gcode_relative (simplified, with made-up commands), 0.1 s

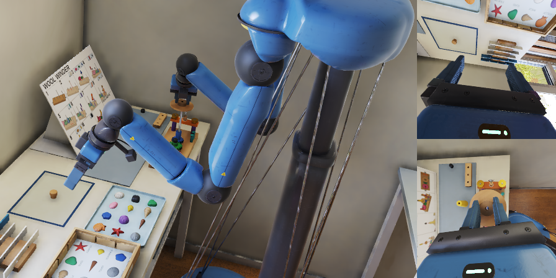R 352 -356 207, 9 -52 -85, -99 -17 0, 30. L 482 285 248, 43 0 -90, 0 100 0, 94. Base. Camera 31 1371 1071, 10 -86 -50, -97 -20 15

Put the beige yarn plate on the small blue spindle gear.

T1 G91 G1 X-0.4 Y0.4 Z-1.2 A0.0 B0.0 C0.0 S0.5
